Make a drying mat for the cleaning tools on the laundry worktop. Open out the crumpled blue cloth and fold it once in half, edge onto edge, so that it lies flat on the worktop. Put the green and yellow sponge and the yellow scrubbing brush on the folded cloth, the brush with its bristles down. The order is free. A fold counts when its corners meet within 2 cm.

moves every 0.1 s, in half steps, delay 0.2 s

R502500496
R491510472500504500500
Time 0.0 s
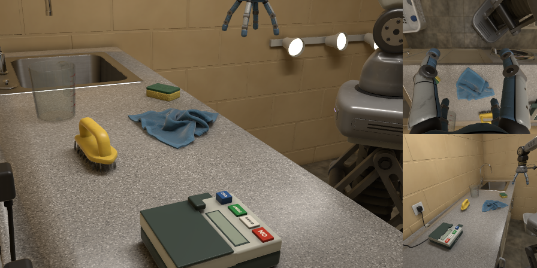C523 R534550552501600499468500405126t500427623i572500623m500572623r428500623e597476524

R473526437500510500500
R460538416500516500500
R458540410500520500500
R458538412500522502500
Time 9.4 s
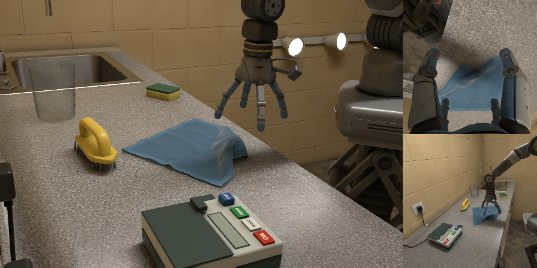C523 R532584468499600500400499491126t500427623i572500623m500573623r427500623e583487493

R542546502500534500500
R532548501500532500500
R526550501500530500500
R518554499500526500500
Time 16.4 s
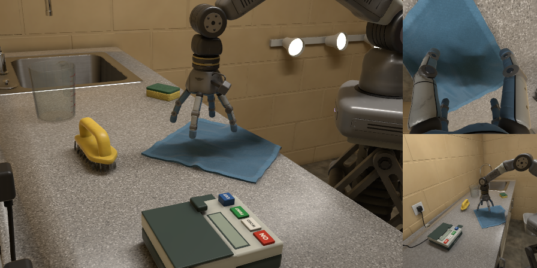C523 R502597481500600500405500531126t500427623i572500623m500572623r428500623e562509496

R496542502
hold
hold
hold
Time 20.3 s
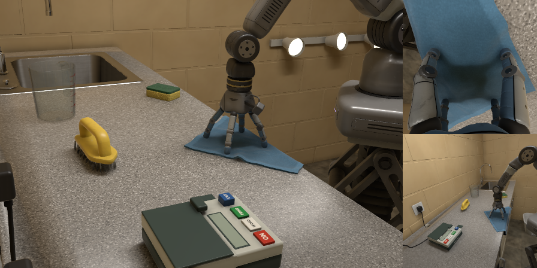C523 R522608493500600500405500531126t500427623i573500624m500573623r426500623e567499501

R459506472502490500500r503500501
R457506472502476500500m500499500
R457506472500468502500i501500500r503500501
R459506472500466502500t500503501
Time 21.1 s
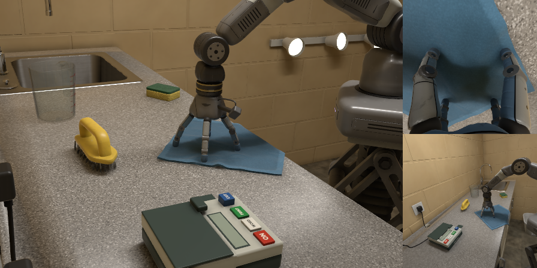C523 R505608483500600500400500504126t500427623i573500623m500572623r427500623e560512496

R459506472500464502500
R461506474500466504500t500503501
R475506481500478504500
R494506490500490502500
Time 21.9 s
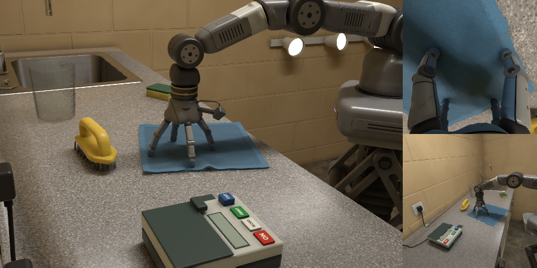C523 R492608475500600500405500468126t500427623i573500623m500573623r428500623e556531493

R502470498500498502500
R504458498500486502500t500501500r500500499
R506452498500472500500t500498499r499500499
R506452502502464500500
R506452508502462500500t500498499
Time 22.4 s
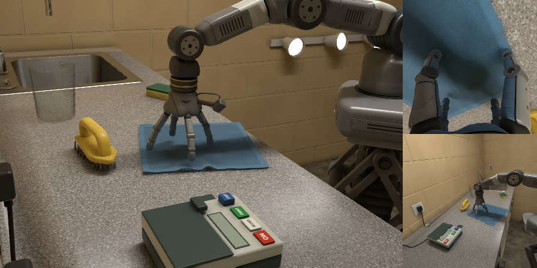C523 R491603475499600500407499464126t500430624i573500623m500573623r429500624e556526493

R509454514500462500500r499500500
R511456522500464500500
R513458529502464500500
R516462535502464500500
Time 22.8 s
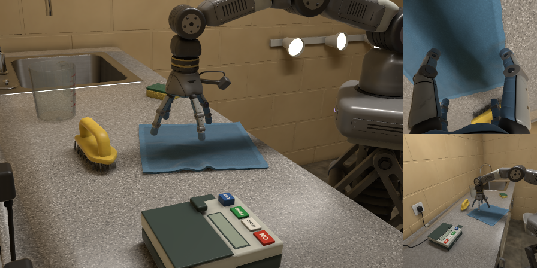C523 R492591478499600499423499436126t500428623i573500623m500573623r427500623e559517495

R516464537502462500500
R516464537502462500500
R516464539502464498500
R516464539502464498500
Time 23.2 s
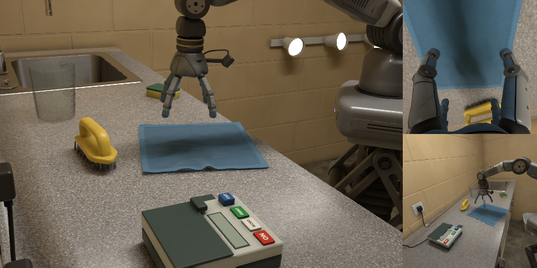C523 R494583485499600500441499419126t500427623i573500623m500573623r427500623e561509499

R516464539500464500500
R516464537500464500500
R511476524502476500500
R506492506502490500500
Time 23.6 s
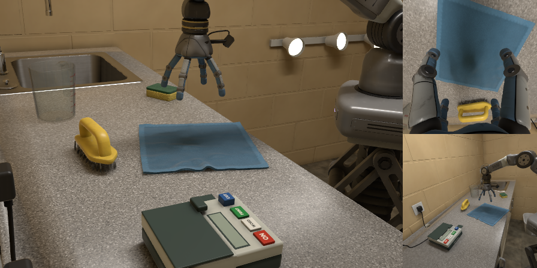C523 R497575494500600500466499406126t500427623i573500623m500573623r427500623e565502504

hold
R502502496
hold
hold
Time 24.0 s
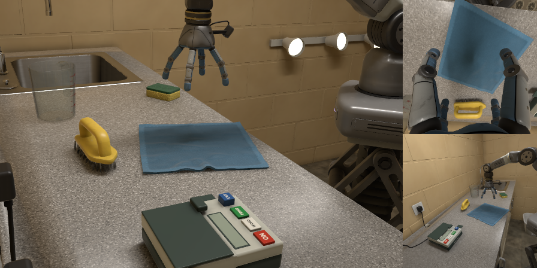C523 R498572497500600500477500403126t500427623i573500623m500573623r427500623e566499505

hold
R504500498
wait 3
Ri503500499r497500499
Ri510500495r491500496
Ri515500492r485500492
Ri518500489
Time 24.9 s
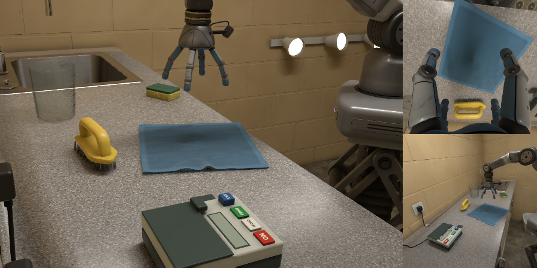C523 R498572498500600500477500403126t500427623i576500622m500573623r424500622e566499505

Ri512500492r487500492
Ri509500493r489500492
Ri506500495
hold
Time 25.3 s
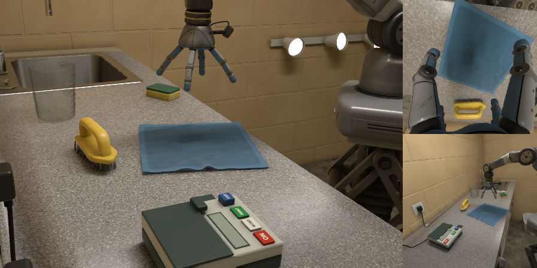C523 R498572498500600500477500403126t500427623i592500612m500573623r408500612e566499505

R504504500t500503500m500496500
R503528524500492500500t500512500m500487500r499500499
R500560554500482500500t500512500
R497578570500474500500t500510500m500490499
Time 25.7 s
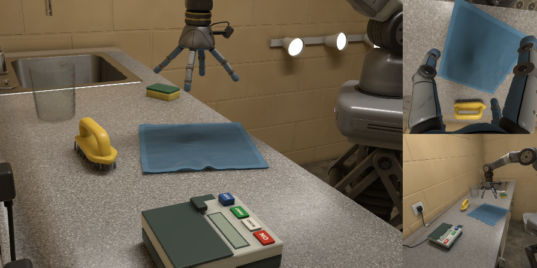C523 R498574500500600500479500402122t500432623i596500608m500568624r404500609e566500506

R497580572502468500500t500507500m500490500
R499582560502466500500t500505500m500489500
R500588546502468500500t500505500m500488500
R501580526502474502500t500506500m500489500
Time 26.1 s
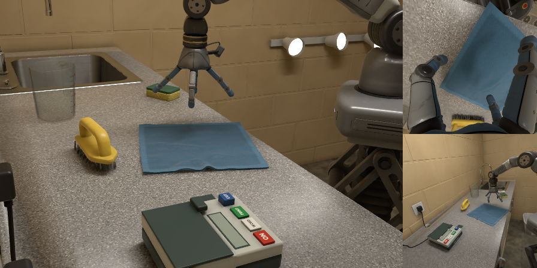C523 R497592515500600500502500400097t500444624i596500608m500554623r404500609e561506513

R502568510500482502500t500507500m500489500
R504542500500492500500t500508500m500488500
Rt500508500m500488500
Rt500508500m500488500
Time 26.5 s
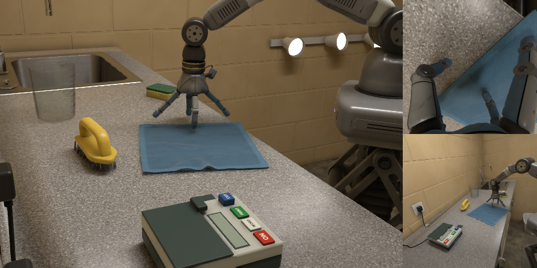C523 R496606519500600500516500401079t500450624i596500608m500543623r404500609e557513516

Rt500508500m500487500
Rt500512500m500488500
Rt500512500m500494500
Rt500513500m500495500
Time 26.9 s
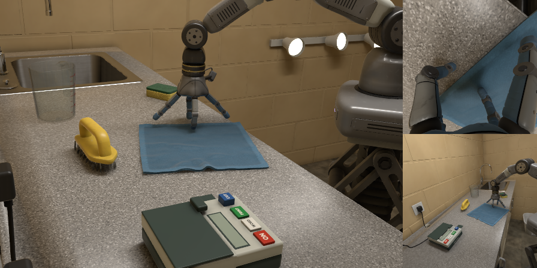C523 R496606519500600500516500401055t500460624i596500608m500529624r404500609e557514516

Rt500506499m500497499
Rt500507497i498500502m500487495r501500500
Rt500505500i501500500m500499500r499500499
R502502498t500506498i499500501m500492497r500500499
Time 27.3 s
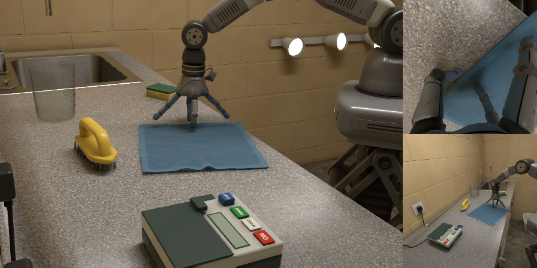C523 R496606519500600500516500401032t500474622i596500609m500520622r405500610e557514516

R502508498t500511496i495500504m500487494r501500501
R504512498t500500501i500500499m500504501r497500497
R504510496i502500498r497500497
R504510496t500495503i503500498
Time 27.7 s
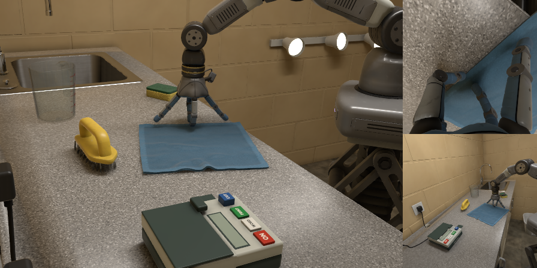C523 R496608519500600500516500401014t500483620i591500613m500511619r407500612e557515516

R504512496m500507503r498500498
R504500498i503500497m500508503r498500498
Rt500498501i504500497m500509504r498500498
R502502496m500509504r498500498
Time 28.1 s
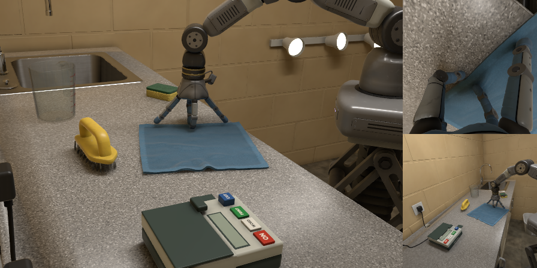C523 R497608519500600500516500401025t500479623i593500611m500517621r407500612e556515516

Rm500508503r498500498
Rm500508503r498500498
Rm500508503r498500498
Rt500504500m500503503r495500495
Rt500505500m500498501
Rt500505500m500497501
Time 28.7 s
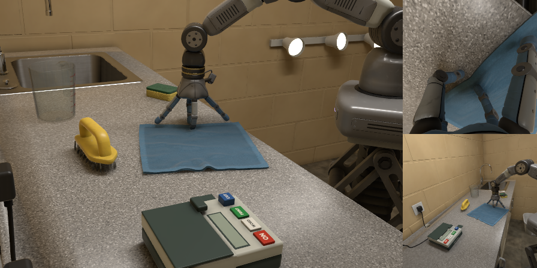C523 R496608519500600500516500401028t500478623i596500609m500520622r410500614e556515516

Rt500505500m500496500
Rt500505500m500496501
Rt500505500m500496501
Rt500505500m500497501
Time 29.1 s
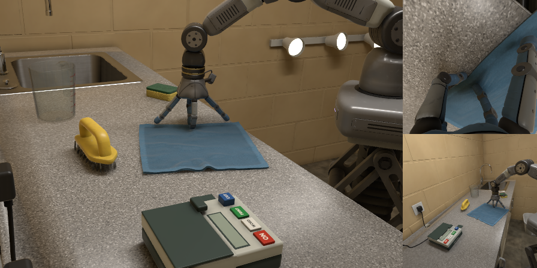C523 R496608519500600500516500401016t500485623i596500609m500515622r408500612e556515516

Rt500505500m500496501
Rt500505500m500496501
R504506498t500505500m500496501
Rt500506500m500496501
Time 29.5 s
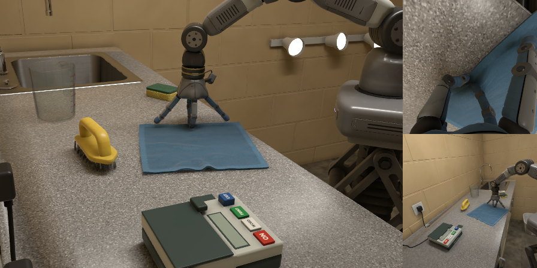C523 R496608519500600500516500401005t500491624i596500609m500509622r408500612e556515516

Rt500507499m500501500
R504506498t500510495i499500501m500490495r496500497
R504506498t500519487i496500504m500476484r499500499
Rt500526480i495500504m500466473r502500502
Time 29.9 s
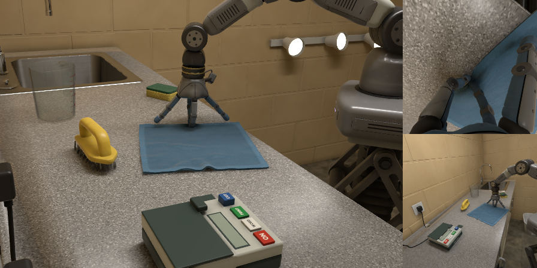C523 R496608519500600500516500401002t500493625i596500609m500509623r408500612e557515516

Rt500526480i495500504m500466472r505500504
Ri493500505r505500504
Ri496500503r505500504
Ri498500501r505500504
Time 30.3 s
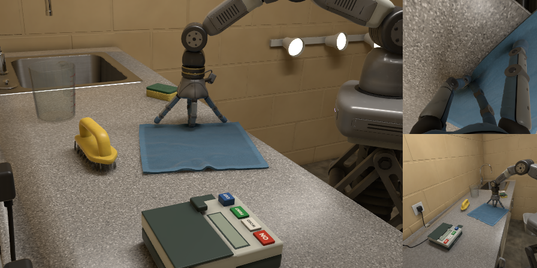C523 R496608519500600500516500401000t500494624i589500615m500508623r409500613e557515516

R504502496
R507484480i501500500
R510460459
R512444445
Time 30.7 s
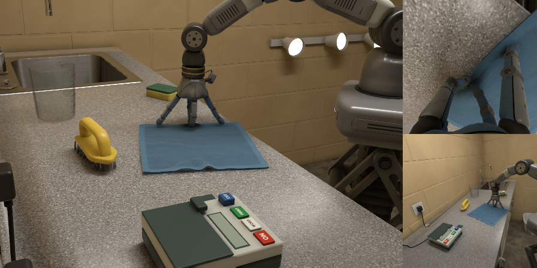C523 R496608519500600500516500401000t500494624i583500619m500507623r415500617e557515515

R513444439i501500500
R513452433i498500501
R515460427500498500500i499500501
R514472421i500500499
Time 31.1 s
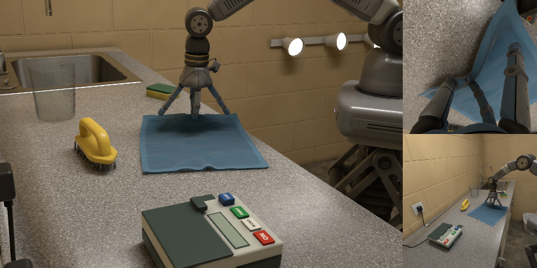C523 R499595505500600500516500401000t500494624i584500618m500507623r415500618e561506508

R514484417
R514498417
R514510421
R515522427
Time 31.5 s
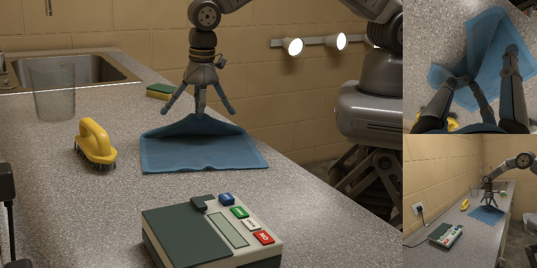C523 R502591488500600500517500401000t500494624i581500620m500507623r415500618e564504500

R513528431
R511530439
R510532448
R508532454
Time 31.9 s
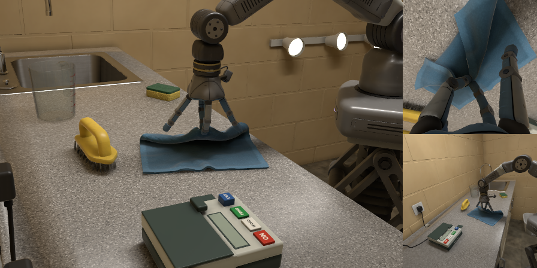C523 R504596475500600501517501401000t500494624i580500620m500507623r415500618e564507494

R508530460
R506528464
R507528468
R507520478
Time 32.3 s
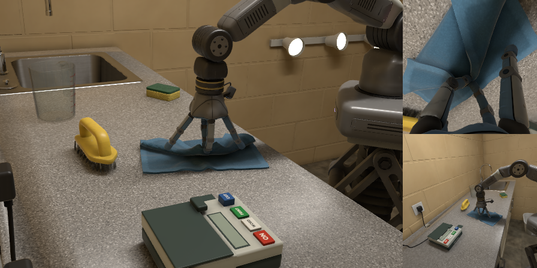C523 R506603466500600501517501401000t500494624i580500620m500507623r415500618e563513488

R504508490
hold
hold
hold
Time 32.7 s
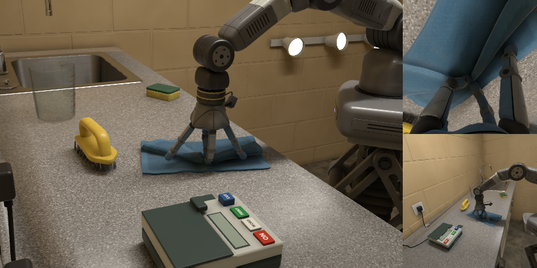C523 R506606462500600500517500401000t500494624i580500620m500507623r415500618e562516486

hold
hold
hold
R500472508
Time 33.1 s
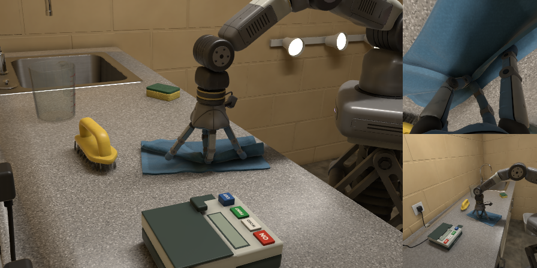C523 R506606462500600500517500401000t500494624i580500620m500507623r415500618e562516486

R499444516
R501444518
R501460512
R502494498
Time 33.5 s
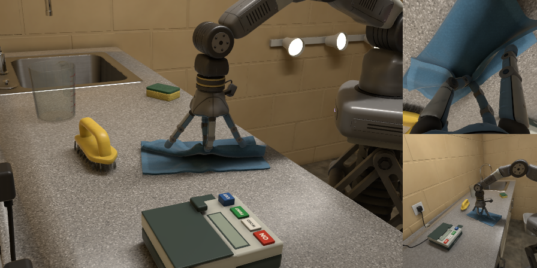C523 R506597465500600500517500401000t500494624i580500620m500507623r415500618e564511488

R503528486
R505538478
R505536476
R505534478
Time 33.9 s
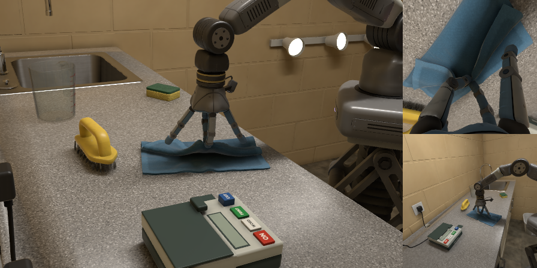C523 R506600463500600500517500401000t500494624i580500620m500507623r415500618e564513487

R505532478
R503520486
R502506494
hold
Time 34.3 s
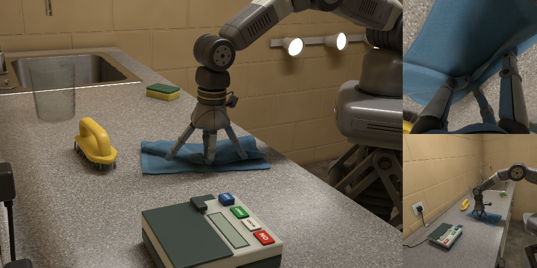C523 R506606460500600500517500401000t500494624i580500620m500507623r415500618e563517485

hold
R504494498t500522483i502500499m500470476r499500499
R502484498500502500500t500509492i509500494m500485489r495500496
R502468502500504500500t500493498i514500490m500505499r494500495
R502456504500508500500t500487499i511500492m500513501r492500494
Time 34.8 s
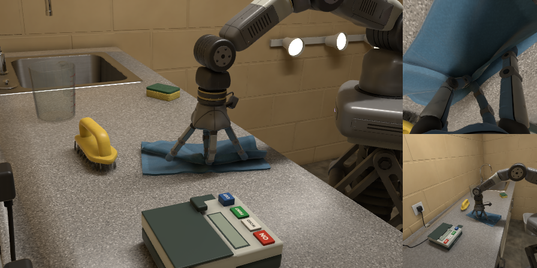C523 R507604460500600500516500401001t500493624i582500619m500507622r414500617e563516485

R502464504500520500500t500487500i506500495m500515502r492500493
R500480504500532500500i503500497m500511502r494500495
R500486506500536500500t500497500i504500496m500504500
R500488508500536500500t500501500
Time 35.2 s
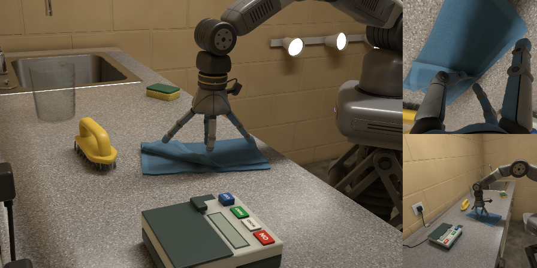C523 R506597461500600500502500400026t500480623i592500612m500519623r406500610e564512486

R500490510500536500500
R499490512500536500500
R499494514500536500500
R499498516500536500500
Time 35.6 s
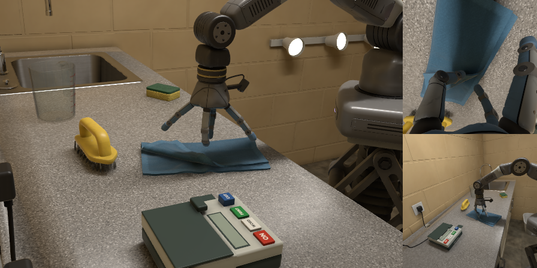C523 R506594464500600500474500403026t500480623i596500609m500520623r404500609e565510488

R499498516500536500500
R499500516500536500500
R499500516500536500500
R499500516500536500500
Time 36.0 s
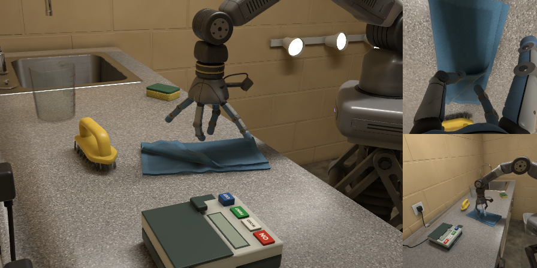C523 R505594467500600500451500413026t500481623i596500608m500520623r404500609e564509489

R499500516500536500500
R499502516500536500500
R499502516500534500500
R497500516500534500500
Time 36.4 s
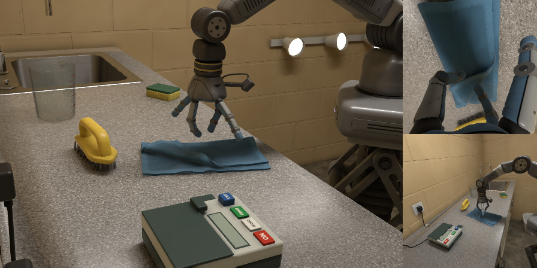C523 R504594472500600500426500432026t500481623i596500608m500520623r404500609e564508492

R497500516500536500500
R499500516500536500500
R499500516500536500500
R499500516500536500500
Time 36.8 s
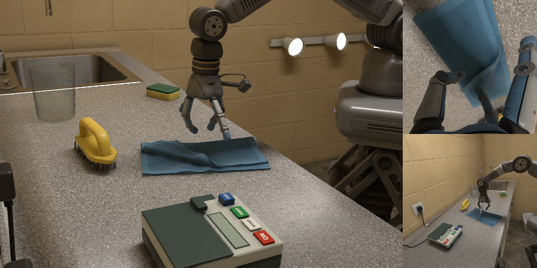C523 R503594476500600500411500455026t500481623i596500608m500520623r404500609e563507494

R499502516500536500500
R499502516500534500500
R500500508500520500500
hold
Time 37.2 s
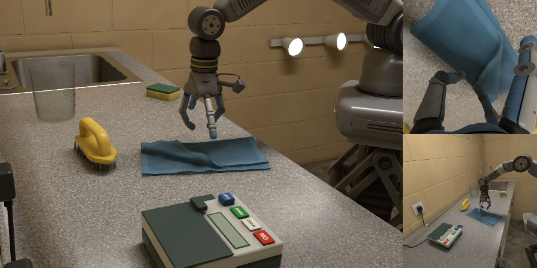C523 R502594480500600500402500481026t500481623i596500608m500520623r404500609e563507496

hold
R502516498
R502532500
R502536500
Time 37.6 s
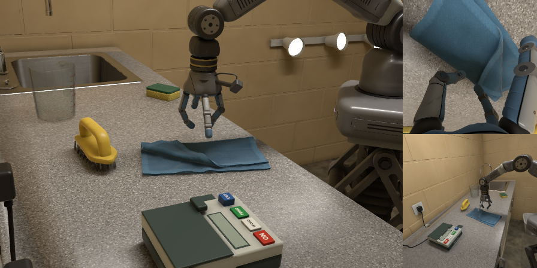C523 R502594481500600500401500483026t500481623i596500608m500520623r404500609e563507496

R502536498
R502536498
R502534498
R502520500
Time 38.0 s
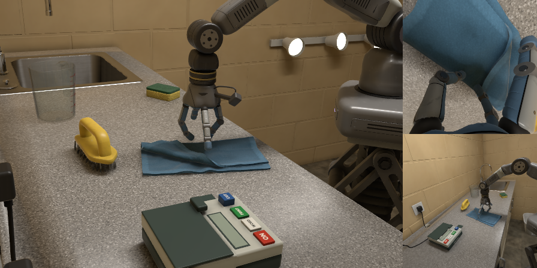C523 R502603481500600500401500483026t500481623i596500608m500520623r404500609e561512496

hold
R504502498
hold
Rt500494500m500506500
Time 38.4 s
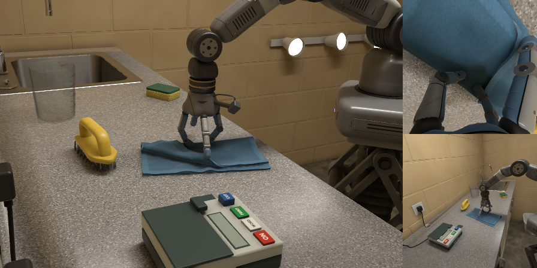C523 R502606481500600500401500483026t500481623i596500608m500520623r404500609e560513496

Rt500482500m500518500
Rt500471500m500529500
Rt500465500m500536500
Rt500463500m500539500
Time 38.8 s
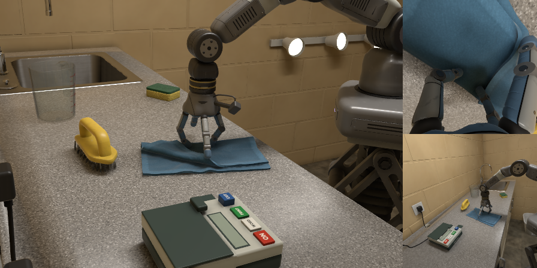C523 R502606481500600500401500483046t500470623i596500608m500529623r404500609e560513496

Rt500476500
hold
Rt500495499
hold
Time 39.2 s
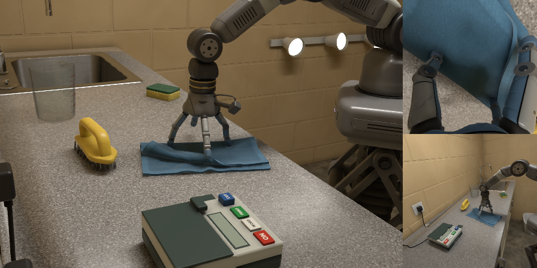C523 R502606481500600500401500483126t500430624i596500608m500571624r404500609e560513496

Rt500499499
R502500494
R505500476
R510500457
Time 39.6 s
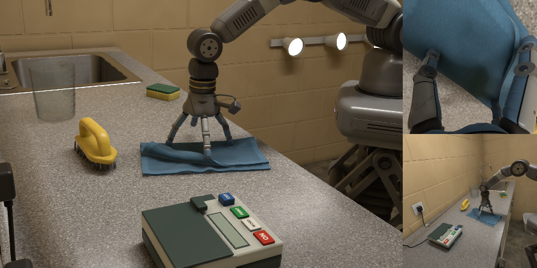C523 R502606481500600500401500483126t500427623i596500608m500573623r404500609e560513496

R512500449
R510500450
R510500450
R510500450
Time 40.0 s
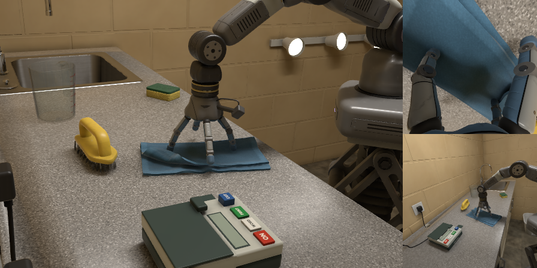C523 R503606473500600500401500483126t500427623i596500608m500573623r404500609e561514492

R510500450
R510502450
R510502450
R510500450
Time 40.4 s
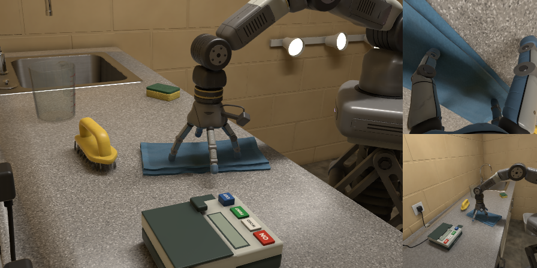C523 R505606462500600500401500483126t500427623i596500608m500573623r404500609e562517487

R510490450
R510478450
R510458455
R508440466
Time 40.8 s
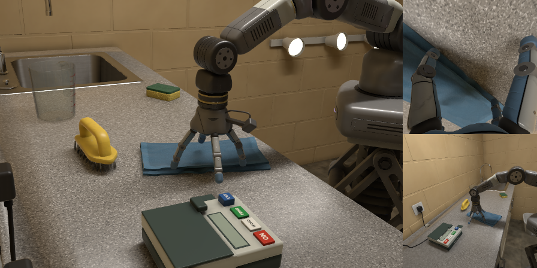C523 R507604451500600500401500483126t500427623i596500608m500573623r404500609e563521481

R505422488
R501412514
R498414540
R497420558
